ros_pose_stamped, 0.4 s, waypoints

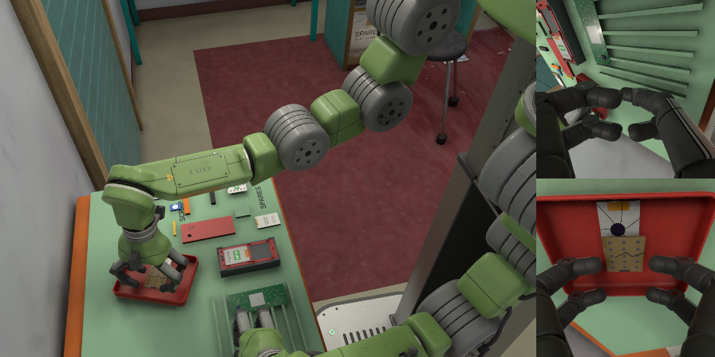R 593 -41 858, 5 11 -99, -94 34 -1, 43, tips 19 -29 130, 18 29 131, -18 29 130, -18 -29 130. L 430 141 911, 20 -61 -77, 16 79 -59, 0, tips 0 0 147, 18 -11 108, -18 -11 109, -18 11 109. Base. Camera 434 463 1664, -11 -67 -73, -98 18 -2
right_pose: {position: {x: 0.5926, y: -0.0412, z: 0.8578}, orientation: {x: -0.573, y: 0.818, z: 0.028, w: 0.051}}
right_gripper: {position: 0.0425}
right_thumb: {thumb_x: 0.0186, thumb_y: -0.0291, thumb_z: 0.1303}
right_index: {index_x: 0.0184, index_y: 0.0295, index_z: 0.1307}
right_middle: {middle_x: -0.0184, middle_y: 0.0289, middle_z: 0.1304}
right_ring: {ring_x: -0.0184, ring_y: -0.0288, ring_z: 0.1303}
left_pose: {position: {x: 0.4304, y: 0.1409, z: 0.9109}, orientation: {x: 0.044, y: 0.939, z: -0.319, w: 0.119}}
left_gripper: {position: 0.0000}
left_thumb: {thumb_x: 0.0000, thumb_y: 0.0001, thumb_z: 0.1470}
left_index: {index_x: 0.0184, index_y: -0.0112, index_z: 0.1080}
left_middle: {middle_x: -0.0184, middle_y: -0.0113, middle_z: 0.1086}
left_ring: {ring_x: -0.0184, ring_y: 0.0112, ring_z: 0.1085}
base: {forward: 0.0000, left: 0.0000, turn_left: 0.000}

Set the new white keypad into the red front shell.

right_pose: {position: {x: 0.5929, y: -0.0405, z: 0.8598}, orientation: {x: -0.573, y: 0.818, z: 0.030, w: 0.050}}
right_gripper: {position: 0.0424}
right_thumb: {thumb_x: 0.0187, thumb_y: -0.0289, thumb_z: 0.1302}
right_index: {index_x: 0.0184, index_y: 0.0296, index_z: 0.1306}
right_middle: {middle_x: -0.0184, middle_y: 0.0290, middle_z: 0.1303}
right_ring: {ring_x: -0.0184, ring_y: -0.0290, ring_z: 0.1302}
left_pose: {position: {x: 0.4305, y: 0.1406, z: 0.9108}, orientation: {x: 0.044, y: 0.939, z: -0.319, w: 0.119}}
left_gripper: {position: 0.0005}
left_thumb: {thumb_x: 0.0006, thumb_y: 0.0005, thumb_z: 0.1466}
left_index: {index_x: 0.0184, index_y: -0.0111, index_z: 0.1079}
left_middle: {middle_x: -0.0184, middle_y: -0.0105, middle_z: 0.1085}
left_ring: {ring_x: -0.0184, ring_y: 0.0104, ring_z: 0.1085}
base: {forward: -0.0001, left: -0.0003, turn_left: 0.000}
